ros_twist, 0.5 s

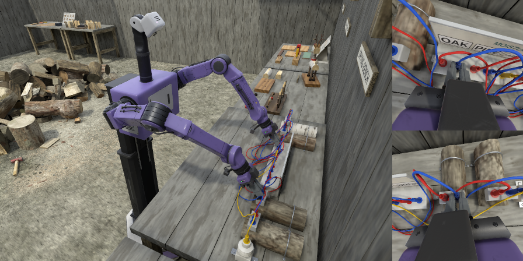R 701 -145 121, 61 8 -79, 12 -99 0, 11. L 684 305 85, 62 5 -79, 8 -100 0, 12. Base. Camera 822 -893 883, -41 74 -53, 88 47 -2

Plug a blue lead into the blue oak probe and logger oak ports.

right_twist: {linear: {x: 0.002, y: 0.000, z: -0.013}, angular: {x: -0.01, y: 0.02, z: 0.00}}
right_gripper: {position: 0.000}
left_twist: {linear: {x: 0.003, y: -0.002, z: -0.014}, angular: {x: 0.00, y: 0.02, z: 0.00}}
left_gripper: {position: 0.000}
cmd_vel: {linear: {x: 0.000, y: 0.000}, angular: {z: 0.000}}
